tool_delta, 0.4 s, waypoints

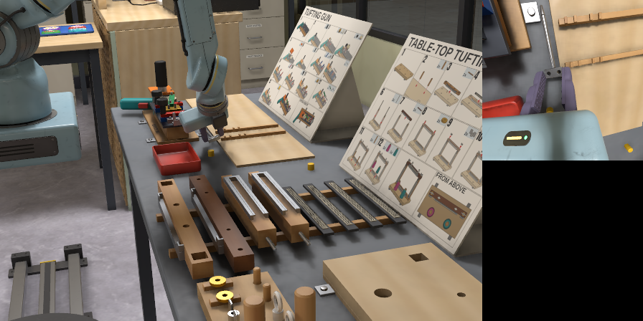R -71 435 1443, 6 83 55, 93 -25 27, 27. Base. Camera 1218, -1 33 94, 100 4 0

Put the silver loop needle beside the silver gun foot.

R550520427507504490490 B500500500
